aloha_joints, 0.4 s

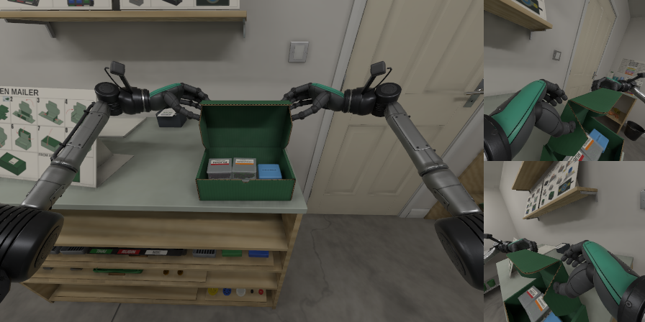R joints 75 28 -25 57 107 -67 -6, 685 -137 1089, -10 87 -48, 87 31 38, 48, tips 15 15 124, 21 78 125, 4 79 125, -12 79 122, -27 81 109. L joints 76 24 -25 54 104 -68 -7, 690 116 1087, -13 -87 -48, -86 33 -38, 49, tips 15 -15 125, 21 -78 126, 4 -79 125, -12 -79 122, -27 -81 109. Torso joints 197. Base. Head 0 24. Camera 174 0 1262, 82 0 -57, 0 -100 0
[1.327, 0.426, -0.428, 0.946, 1.821, -1.181, -0.120, 0.51, 0.015, -0.015, 0.125, 0.021, -0.078, 0.126, 0.004, -0.079, 0.125, -0.012, -0.079, 0.122, -0.027, -0.081, 0.109, 1.305, 0.490, -0.444, 0.996, 1.861, -1.163, -0.108, 0.50, 0.015, 0.015, 0.124, 0.021, 0.078, 0.125, 0.004, 0.079, 0.125, -0.012, 0.079, 0.122, -0.027, 0.081, 0.109, 0.197, 0.000, 0.000, 0.000, 0.001, 0.422]

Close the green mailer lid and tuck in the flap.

[1.051, 0.480, -0.298, 1.273, 1.872, -1.070, -0.362, 0.50, 0.015, -0.016, 0.125, 0.021, -0.078, 0.126, 0.004, -0.079, 0.125, -0.012, -0.079, 0.122, -0.027, -0.081, 0.109, 1.030, 0.545, -0.306, 1.312, 1.912, -1.047, -0.359, 0.50, 0.015, 0.015, 0.125, 0.021, 0.078, 0.125, 0.004, 0.079, 0.125, -0.012, 0.079, 0.122, -0.027, 0.081, 0.109, 0.197, 0.000, 0.000, 0.000, 0.001, 0.422]
